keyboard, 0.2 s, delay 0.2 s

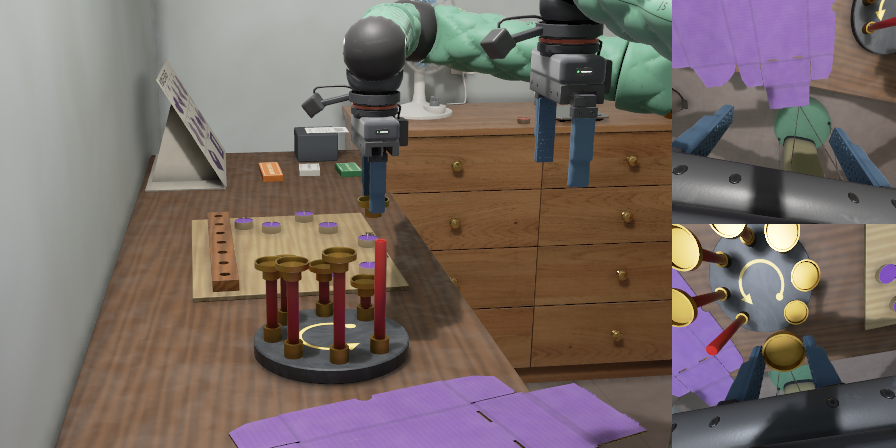R 52 335 1261, 0 100 0, -15 0 99, 44. L 246 224 1000, 0 100 0, -8 0 100, 110. Base. Camera 548, 0 28 96, 100 0 0

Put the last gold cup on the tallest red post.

R> d3 f1 s34 x8
